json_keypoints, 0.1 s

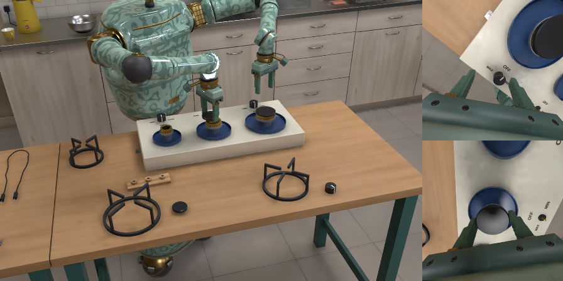R 401 -53 139, -1 0 -100, -97 24 1, 63. L 440 241 151, 0 0 -100, -11 -99 0, 70. Base. Camera 1394 -1133 947, -57 62 -53, 75 66 -4
{"right": {"points": [401.2, -52.7, 259.0, 440.7, -62.9, 138.8, 360.3, -42.8, 139.2]}, "left": {"points": [440.7, 241.0, 271.3, 435.5, 196.1, 151.4, 445.3, 285.1, 151.2]}, "base": [0.0, 0.0, 0.000]}

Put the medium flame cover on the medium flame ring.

{"right": {"points": [402.0, -49.4, 258.1, 436.2, -58.3, 137.8, 366.2, -40.8, 138.3]}, "left": {"points": [440.7, 241.2, 271.2, 435.5, 196.3, 151.3, 445.3, 285.4, 151.1]}, "base": [0.0, -0.1, 0.000]}
